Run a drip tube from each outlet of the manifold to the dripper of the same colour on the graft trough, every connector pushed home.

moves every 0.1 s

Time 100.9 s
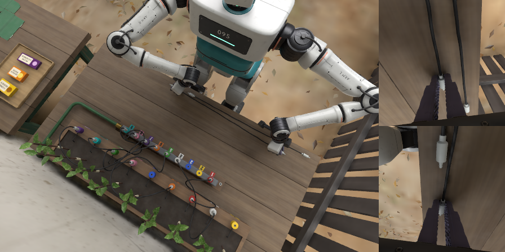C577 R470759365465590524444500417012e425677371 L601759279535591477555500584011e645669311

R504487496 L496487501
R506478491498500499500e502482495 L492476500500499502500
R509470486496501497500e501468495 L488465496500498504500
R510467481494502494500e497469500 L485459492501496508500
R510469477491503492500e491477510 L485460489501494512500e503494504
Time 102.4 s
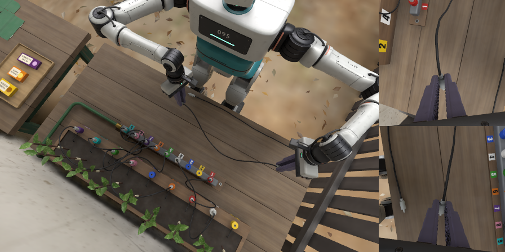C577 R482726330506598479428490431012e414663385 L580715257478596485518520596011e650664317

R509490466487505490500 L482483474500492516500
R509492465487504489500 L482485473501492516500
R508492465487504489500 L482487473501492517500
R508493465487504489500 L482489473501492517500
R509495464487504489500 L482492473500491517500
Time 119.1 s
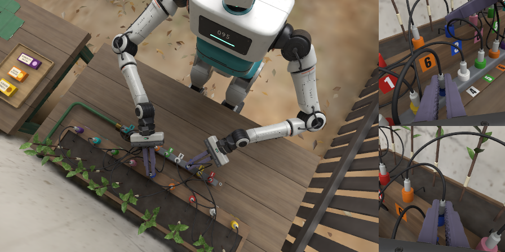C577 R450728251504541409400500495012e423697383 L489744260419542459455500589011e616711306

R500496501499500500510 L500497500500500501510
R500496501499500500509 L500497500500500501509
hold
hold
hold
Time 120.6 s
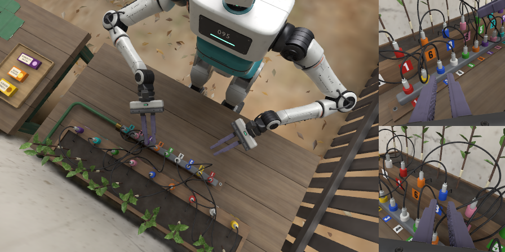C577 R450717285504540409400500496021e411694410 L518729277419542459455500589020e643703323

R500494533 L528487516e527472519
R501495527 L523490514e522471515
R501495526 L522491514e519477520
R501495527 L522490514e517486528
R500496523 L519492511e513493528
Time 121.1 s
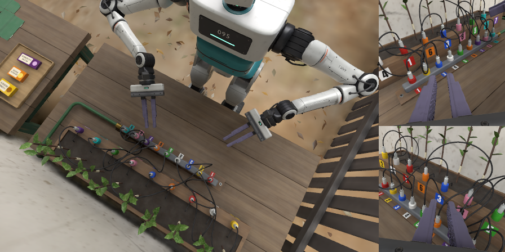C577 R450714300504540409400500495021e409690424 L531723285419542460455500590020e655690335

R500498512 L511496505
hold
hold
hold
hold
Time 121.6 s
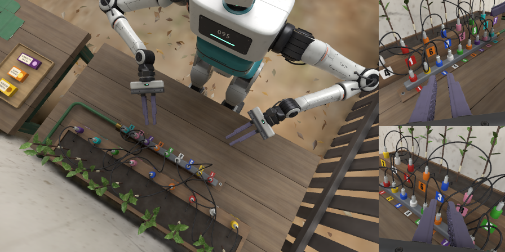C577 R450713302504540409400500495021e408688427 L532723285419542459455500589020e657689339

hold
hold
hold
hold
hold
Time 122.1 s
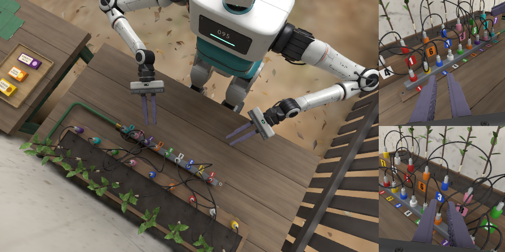C577 R450714302504540409400500495021e408688427 L532723285419542459455500589020e657689339

done
